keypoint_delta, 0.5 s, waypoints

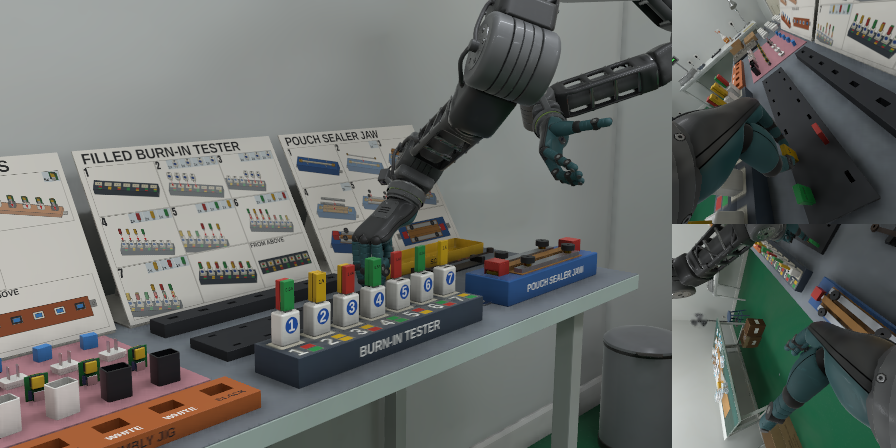R 451 134 1482, 58 -2 -81, -59 68 -43, 96, tips 15 -12 123, 21 106 124, 4 106 125, -13 107 122. L 60 341 1318, 0 100 0, 70 0 71, 4, tips 15 -33 124, 16 -61 125, 6 -44 69, -10 -40 61. Base. Camera 391, 0 18 98, 100 0 0

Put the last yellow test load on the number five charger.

R500500500t500500500i500500500m500500500r500500500 L500465499497500497503500504t502485495i502514495m500500496r500499496 B500500500
